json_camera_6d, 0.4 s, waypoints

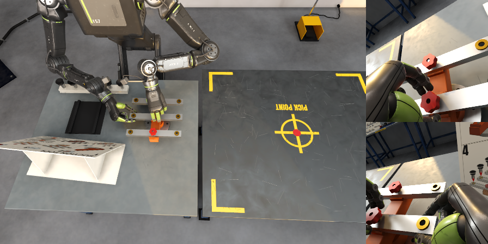R -233 -25 1011, 85 28 44, -7 89 -44, 14, tips 15 25 124, 15 64 125, 6 45 62, -10 43 56, -22 42 51. L -128 -37 986, 2 46 89, -27 -85 44, 38, tips 15 -21 124, 24 -73 125, 6 -74 125, -10 -40 67, -21 -39 60. Base. Camera 965, -3 -45 -89
{"right": {"position": [-0.233, -0.025, 1.011], "rotation": [0.518, -0.348, -0.782, -0.069, 0.894, -0.443], "gripper": 0.014, "thumb": [0.015, 0.025, 0.124], "index": [0.015, 0.064, 0.125], "middle": [0.006, 0.045, 0.062], "ring": [-0.010, 0.043, 0.056], "little": [-0.022, 0.042, 0.051]}, "left": {"position": [-0.128, -0.037, 0.986], "rotation": [-0.961, 0.251, -0.113, -0.275, -0.854, 0.443], "gripper": 0.038, "thumb": [0.015, -0.021, 0.124], "index": [0.024, -0.073, 0.125], "middle": [0.006, -0.074, 0.125], "ring": [-0.010, -0.040, 0.067], "little": [-0.021, -0.039, 0.060]}, "base": [0.000, 0.000, 0.000]}

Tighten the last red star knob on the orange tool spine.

{"right": {"position": [-0.233, -0.025, 1.010], "rotation": [0.518, -0.347, -0.782, -0.070, 0.894, -0.443], "gripper": 0.000, "thumb": [0.020, 0.061, 0.109], "index": [0.021, 0.034, 0.111], "middle": [0.006, 0.045, 0.062], "ring": [-0.011, 0.043, 0.055], "little": [-0.021, 0.041, 0.052]}, "left": {"position": [-0.128, -0.037, 0.986], "rotation": [-0.963, 0.248, -0.102, -0.267, -0.859, 0.437], "gripper": 0.027, "thumb": [0.015, -0.025, 0.124], "index": [0.024, -0.066, 0.125], "middle": [0.006, -0.068, 0.125], "ring": [-0.010, -0.040, 0.066], "little": [-0.021, -0.039, 0.059]}, "base": [0.000, 0.000, 0.000]}
